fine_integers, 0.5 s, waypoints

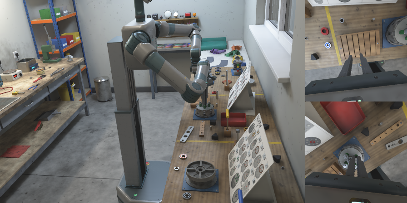R 448 -30 112, 0 0 -100, -71 -70 0, 9. L 378 243 129, 0 0 -100, 1 -100 0, 29. Base. Camera 544 -1889 953, -22 89 -40, 98 20 -10
44843,-2983,11241,28977,-12078,-39,879,37813,24328,12912,31416,136,-2,2949,0,0,0

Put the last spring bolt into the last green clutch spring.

44844,-2943,11266,28934,-12172,-49,2379,37821,24333,12903,31416,136,0,2949,-4,1,-2
